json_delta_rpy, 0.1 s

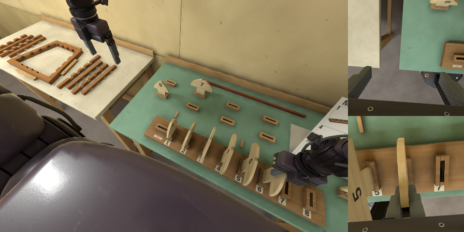R 363 -241 133, 0 0 -100, 1 -100 0, 9. L 407 484 331, 0 0 -100, 0 -100 0, 110. Base. Head 28 57. Camera 116 34 647, 47 25 -84, 47 -88 0

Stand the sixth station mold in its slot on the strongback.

{"right": {"position": {"x": 0.1, "y": 0.0, "z": -3.1}, "grip": 0.00}}
